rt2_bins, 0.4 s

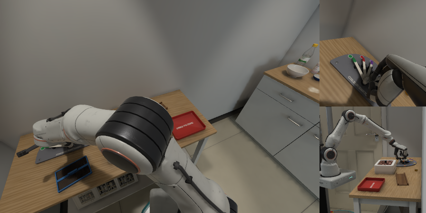R 421 601 35, 6 1 -100, 84 53 6, 0, tips 25 52 155, 26 78 156, 9 64 89, -15 61 79, -31 59 72. Base. Camera 21 154 671, 70 -4 -71, -6 -100 0

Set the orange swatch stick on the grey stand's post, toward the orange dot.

0 128 127 127 128 128 128 255 128 128 128 128 128 128 128 128 128 128 128 128 128 128 128 128 128 128
